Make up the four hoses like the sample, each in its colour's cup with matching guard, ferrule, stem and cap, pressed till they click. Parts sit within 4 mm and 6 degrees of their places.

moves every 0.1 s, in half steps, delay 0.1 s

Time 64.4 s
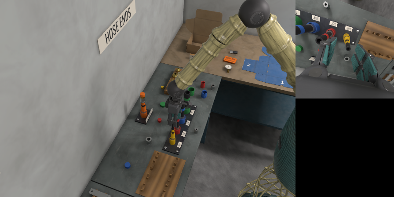C546 R530789497499600500462500408052e607637502

R548472599e554478571
R548476599
R548480599
R551486599
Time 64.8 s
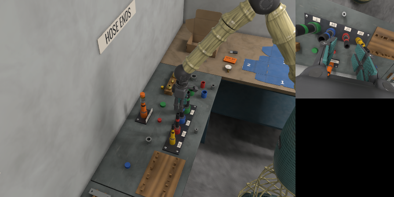C546 R541783518499600499462499408052e619633517

R550492597
R550498600
R548506599
R550516597e535512561
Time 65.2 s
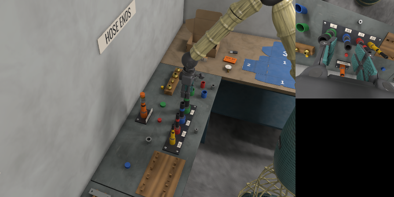C546 R552781540499600499462499408052e629632530

R548524596e531518562
R547532595e526522559
R545538593
R545544590
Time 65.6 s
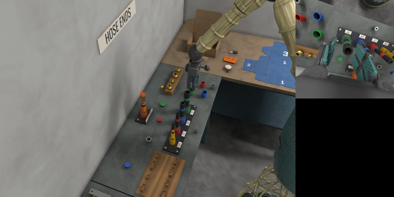C546 R564788563500600499462499408052e636637544

R544548589
R544552586
R544554586
R543556585
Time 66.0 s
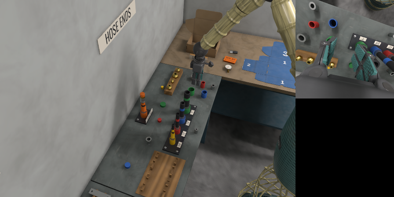C546 R574800583500600499462499408052e639645557

R543558585e516548561
R543558582e517550559
R543558582e519550555
R540554576e517550551
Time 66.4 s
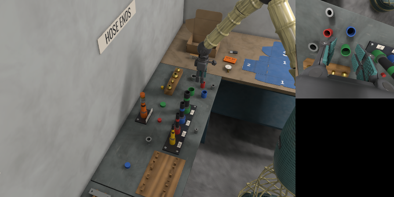C546 R582811599500600499462499408052e643657571

R531542559e514538537
R520526537e509526523
R509510514e503510508
R501500501e497500500
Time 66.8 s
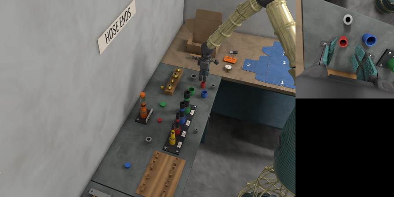C546 R588820610500600499462499408052e646663577

Re496498499
hold
hold
hold
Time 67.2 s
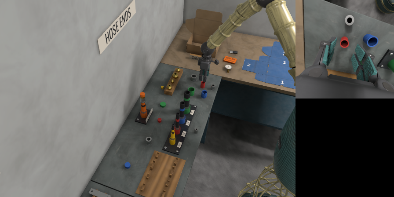C546 R588819610500600500462500408052e646663577

R500496497
hold
hold
hold
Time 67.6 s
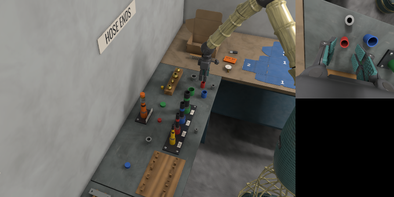C546 R588819610500600500462500408052e646662577

R500520500
R503542500
R503554500
R500552500
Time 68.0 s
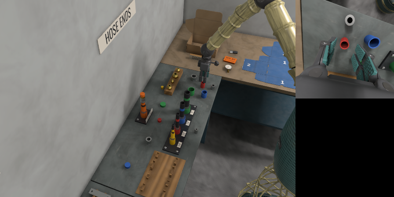C546 R588825610500600500462500408052e642667579

R501544499
R501532499
R501516499
R500506497
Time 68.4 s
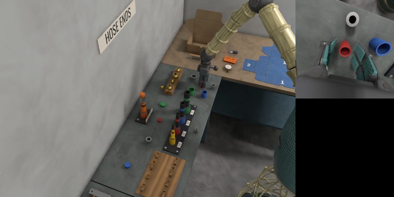C546 R588834611500600500462500408052e639673581

R499500499
hold
R500498500500500500460
R501498499500500500460
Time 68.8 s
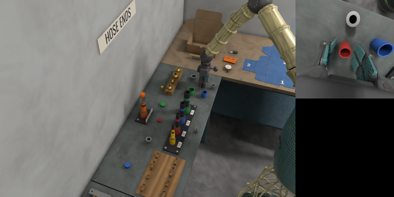C546 R588835611500600500462500408052e639673581

R500500497500500500460
R500500497501500501473
R499496499
R497476497
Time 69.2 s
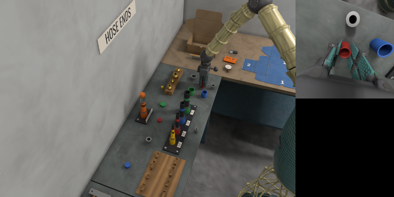C546 R588835610500600500462500408027e639673580

R496452490
R484434468e510452470
R472426443500498497500e498444459
R463428429
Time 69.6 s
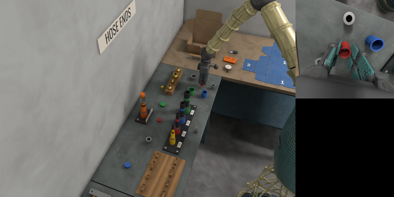C546 R586824606499600500462500408027e641663574

R460432427
R460436424
R462436425
R462434425
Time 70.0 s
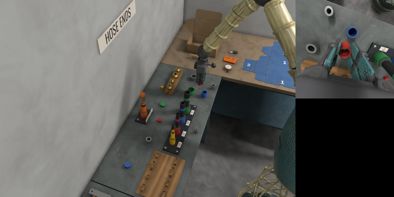C546 R577809590500600501463501407027e637650562

R460434424
R459436425
R459436425e501462450
R460438427
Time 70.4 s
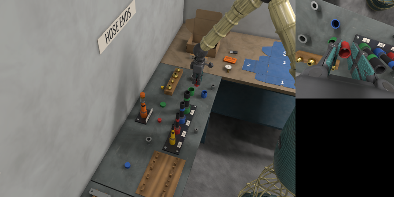C546 R567794572500600501462501407027e635641549

R460438424
R460440421
R459444419
R456448419
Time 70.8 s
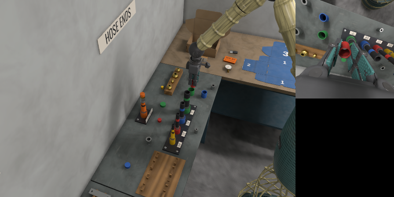C546 R560782557500600501462501407027e634633536

R456456417
R452476412e476490453
R452496410e463500458
R452508407
